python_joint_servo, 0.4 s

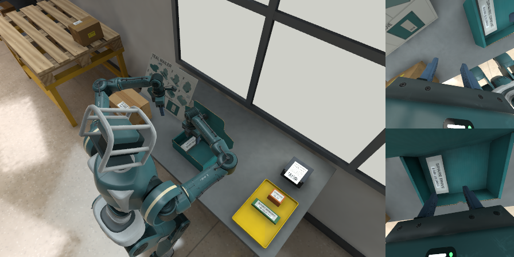R joints 93 13 -86 91 92 -93 76, 440 14 128, 2 1 -100, 4 -100 -1, 61. L joints 104 57 -90 106 105 -96 8, 432 249 189, -1 -9 -100, -67 -74 7, 55. Torso joints 302. Base. Camera -117 -547 1234, 43 43 -79, 70 -71 -1
right.servo_j([1.620, 0.220, -1.509, 1.584, 1.605, -1.630, 1.330])
right.gripper.move(0.061)
left.servo_j([1.820, 0.997, -1.566, 1.848, 1.829, -1.681, 0.142])
left.gripper.move(0.055)
torso.move(0.302)
base.move(0.000, 0.000, 0.000)

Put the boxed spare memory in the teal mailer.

right.servo_j([1.614, 0.558, -1.467, 1.841, 1.631, -1.677, 1.075])
right.gripper.move(0.066)
left.servo_j([1.820, 0.998, -1.566, 1.849, 1.827, -1.680, 0.143])
